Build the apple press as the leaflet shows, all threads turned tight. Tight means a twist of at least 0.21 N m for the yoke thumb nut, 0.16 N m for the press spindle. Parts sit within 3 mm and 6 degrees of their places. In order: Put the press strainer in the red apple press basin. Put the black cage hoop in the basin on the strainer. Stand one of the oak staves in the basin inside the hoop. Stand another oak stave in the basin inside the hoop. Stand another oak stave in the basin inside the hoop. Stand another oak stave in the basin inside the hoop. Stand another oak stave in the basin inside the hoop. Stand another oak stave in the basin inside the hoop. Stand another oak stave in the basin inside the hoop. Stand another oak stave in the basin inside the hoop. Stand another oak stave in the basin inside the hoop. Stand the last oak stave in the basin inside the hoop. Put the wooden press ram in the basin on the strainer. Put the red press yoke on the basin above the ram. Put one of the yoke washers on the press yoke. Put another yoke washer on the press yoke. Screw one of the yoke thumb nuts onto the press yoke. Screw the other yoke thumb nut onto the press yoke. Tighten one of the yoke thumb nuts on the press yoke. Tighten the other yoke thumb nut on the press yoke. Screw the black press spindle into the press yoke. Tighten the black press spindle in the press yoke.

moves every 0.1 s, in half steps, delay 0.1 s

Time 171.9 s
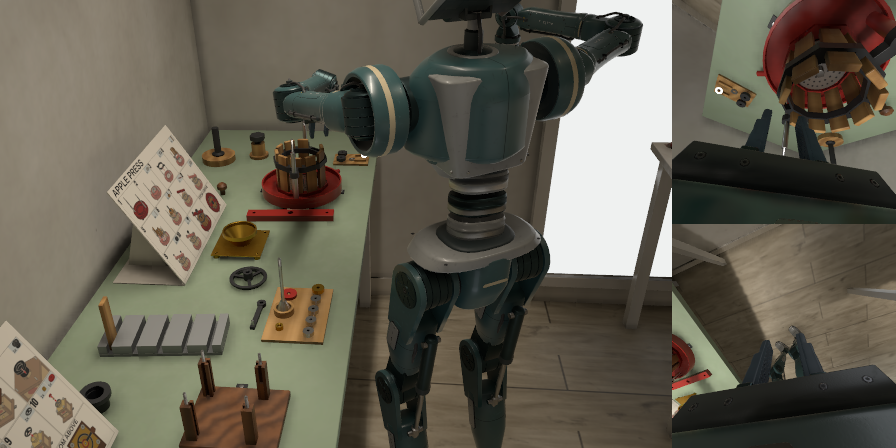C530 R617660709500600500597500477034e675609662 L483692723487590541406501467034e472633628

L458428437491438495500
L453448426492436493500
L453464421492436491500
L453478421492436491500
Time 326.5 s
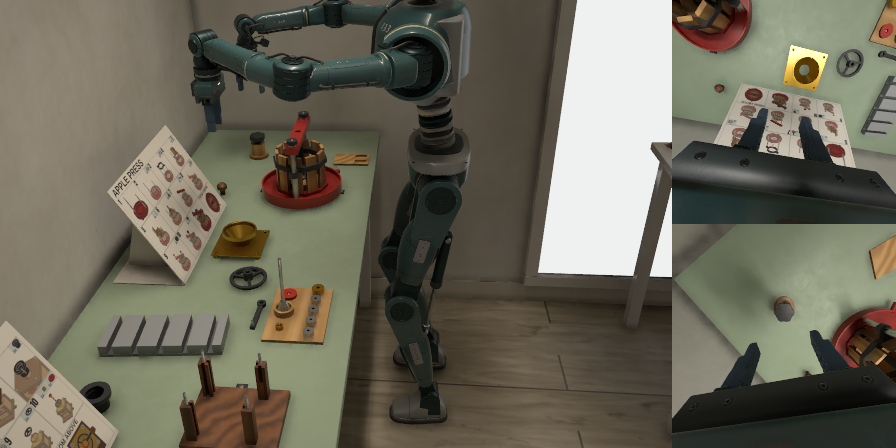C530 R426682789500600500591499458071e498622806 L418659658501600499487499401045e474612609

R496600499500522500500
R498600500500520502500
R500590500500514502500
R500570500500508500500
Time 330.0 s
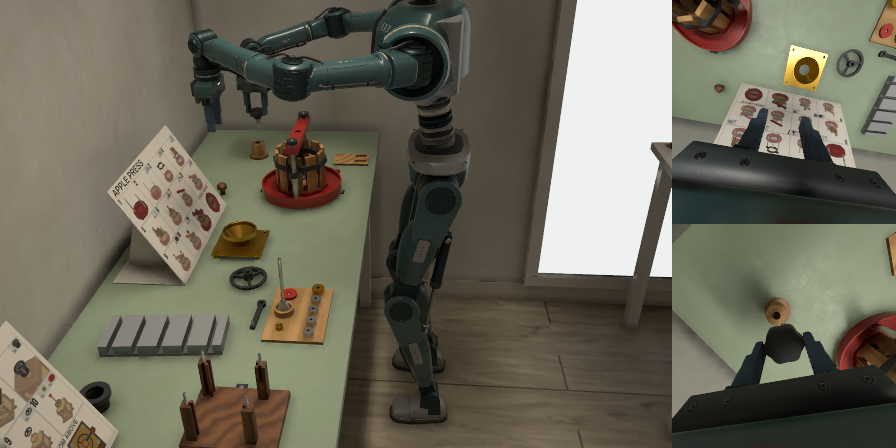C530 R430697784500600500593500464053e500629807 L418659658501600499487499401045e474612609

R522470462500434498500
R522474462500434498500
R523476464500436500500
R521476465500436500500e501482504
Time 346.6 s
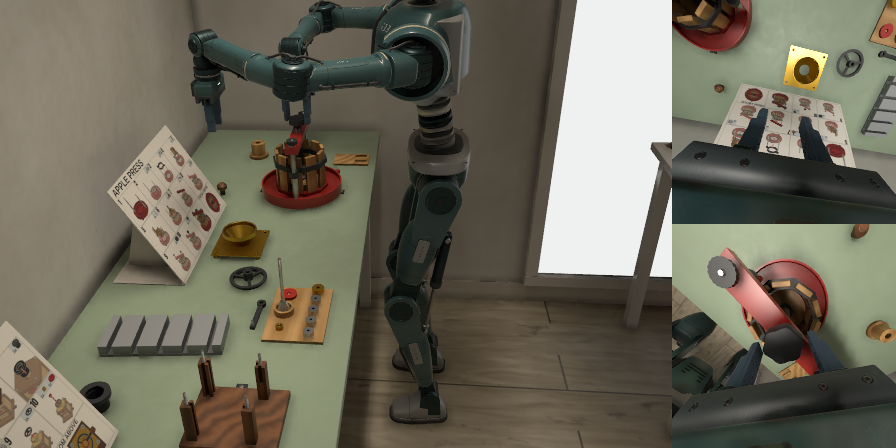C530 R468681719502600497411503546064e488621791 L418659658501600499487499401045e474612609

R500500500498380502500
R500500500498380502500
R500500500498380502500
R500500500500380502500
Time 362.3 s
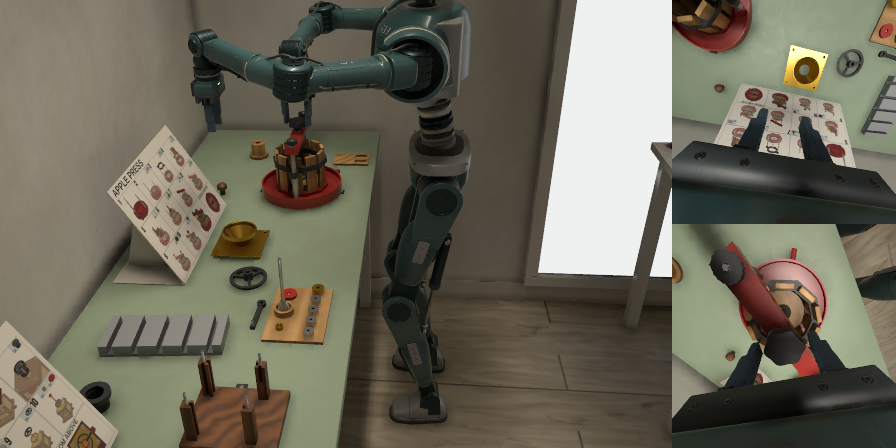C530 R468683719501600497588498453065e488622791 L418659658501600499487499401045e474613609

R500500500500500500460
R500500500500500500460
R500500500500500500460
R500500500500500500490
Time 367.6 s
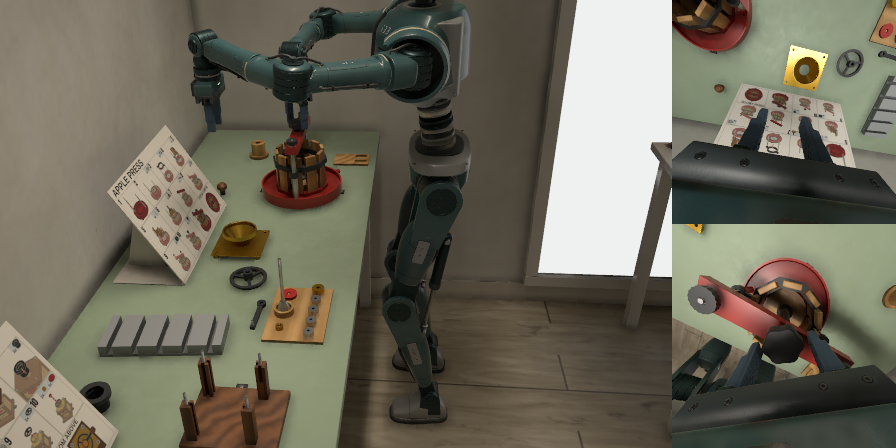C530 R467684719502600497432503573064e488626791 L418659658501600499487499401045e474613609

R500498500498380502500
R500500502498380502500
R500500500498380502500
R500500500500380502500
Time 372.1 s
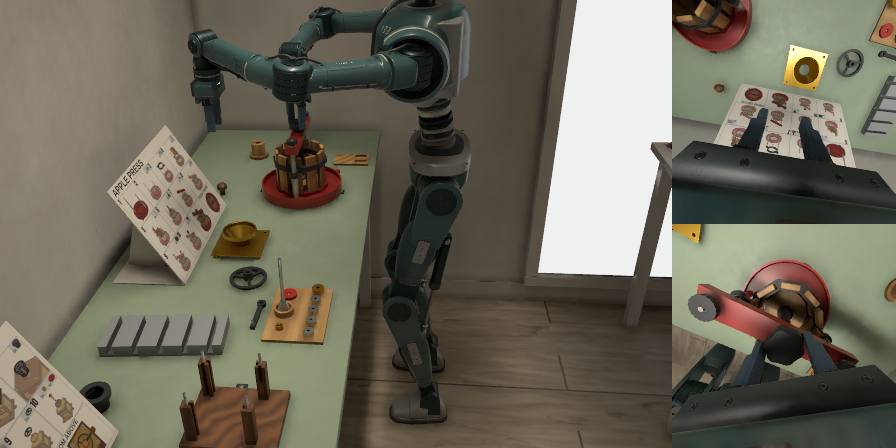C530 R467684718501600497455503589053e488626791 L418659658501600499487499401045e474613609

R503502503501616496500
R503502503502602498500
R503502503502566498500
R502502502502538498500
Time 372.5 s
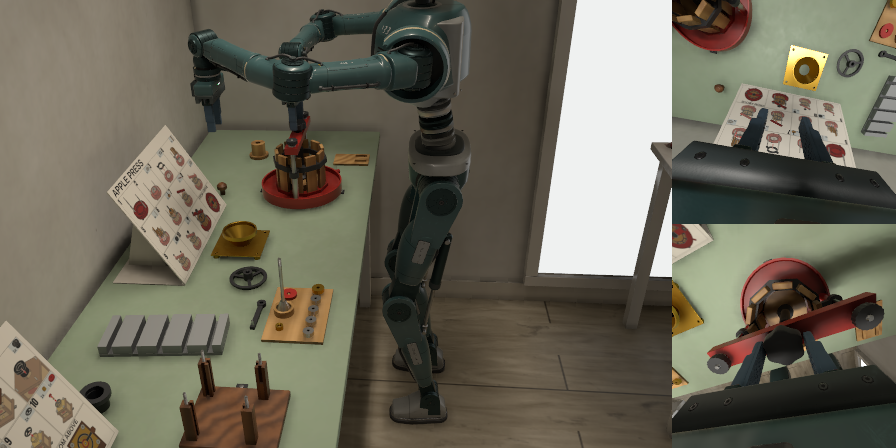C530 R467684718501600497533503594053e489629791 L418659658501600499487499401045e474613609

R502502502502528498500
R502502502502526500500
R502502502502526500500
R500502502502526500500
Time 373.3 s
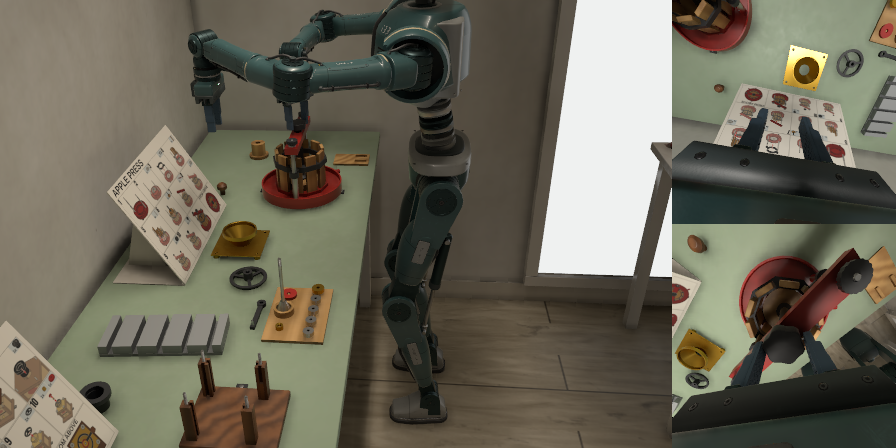C530 R467684718501600497569502572053e489629791 L418659658501600499487499401045e474613609

hold
hold
R500500500500500500500
hold
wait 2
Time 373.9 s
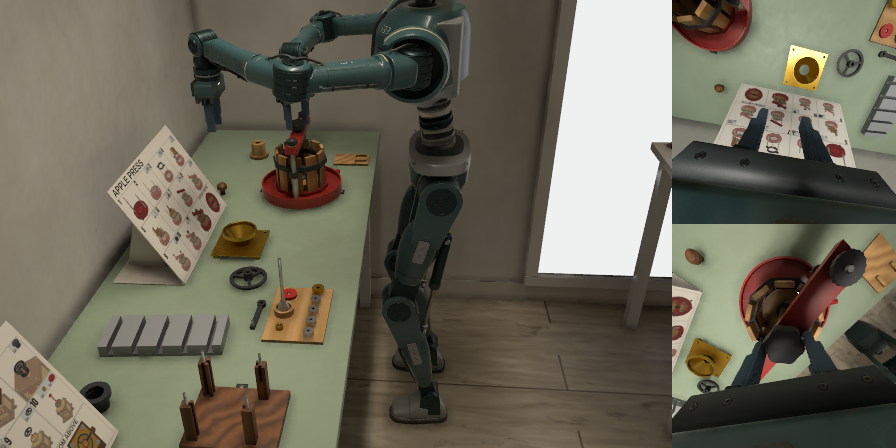C530 R467684718501600497573501568053e489629791 L418659658501600499487499401045e474613609

R500500502500500500517
hold
R500500500
hold
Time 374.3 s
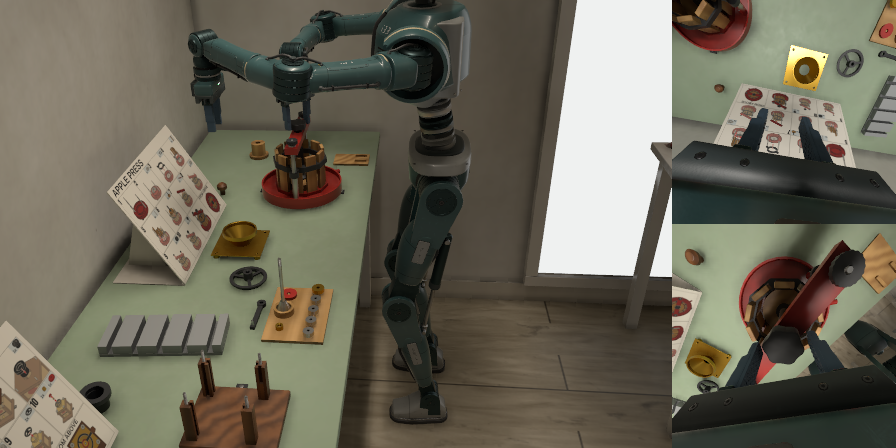C530 R467684719501600497573501568068e489629791 L418659658501600499487499401045e474613609

hold
R500486500500502500500
R500464502502504500500
R514446509
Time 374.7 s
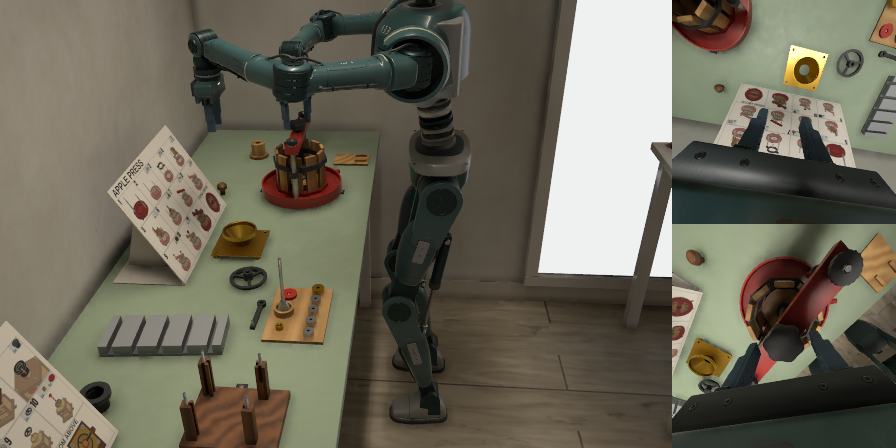C530 R467682718501600497574501567070e489629791 L418659658501600499487499401045e474613609

R534436515500500500500
R557438524
R573446531
R575456532
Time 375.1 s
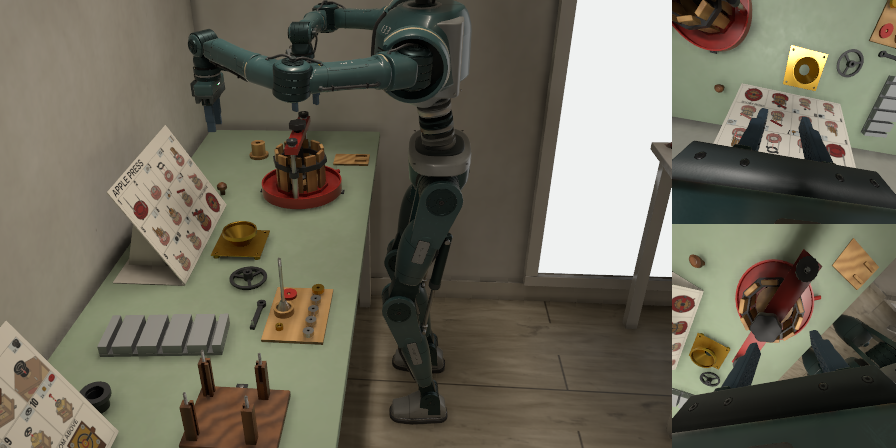C530 R476669722501600497574501567070e490623795 L418659658501600499487499401045e474613609

R571464531
R559472526
R548480520
R529488512
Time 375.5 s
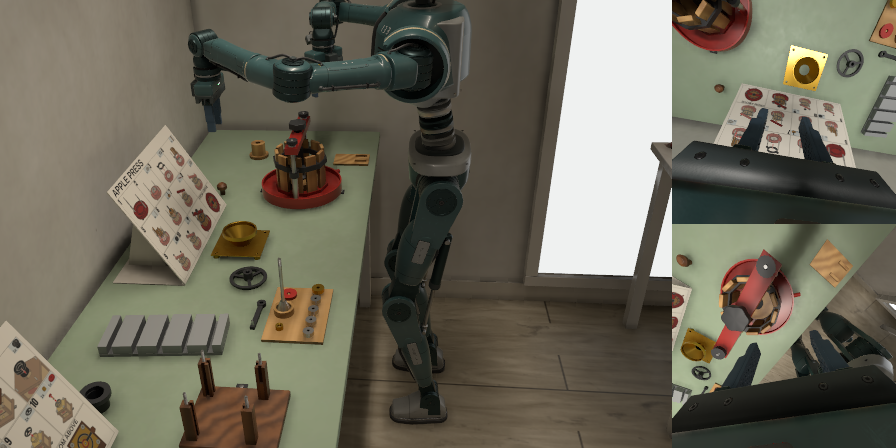C530 R490662728501600497574501567070e495619803 L418659658501600499487499401045e474613609

hold
hold
R500500500
hold
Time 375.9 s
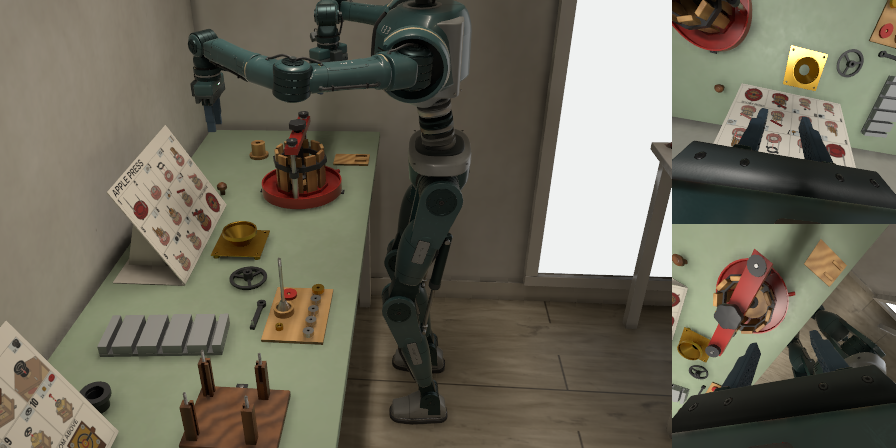C530 R493661729501600498574501567070e496618804 L418659658501600499487499401045e474613609

hold
hold
hold
hold
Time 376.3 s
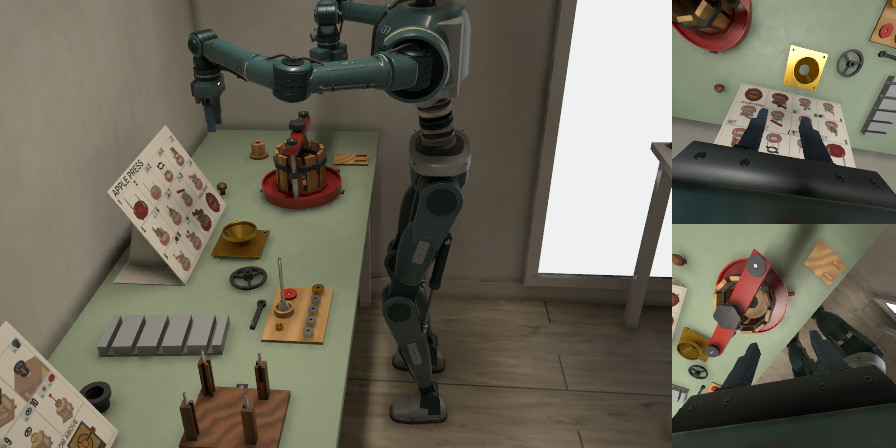C530 R493661729501600498574501567070e496618804 L418659658501600499487499401045e474613609

hold
hold
hold
hold
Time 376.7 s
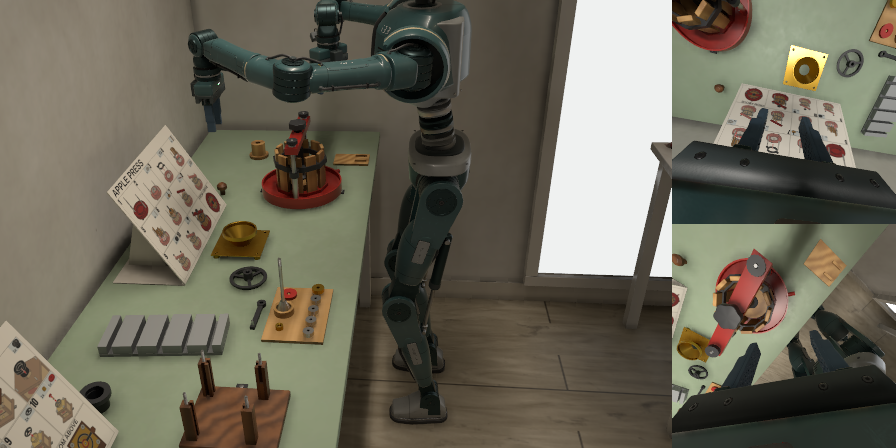C530 R493661729501600498574501567070e496618804 L418659658501600499487499401045e474613609

done
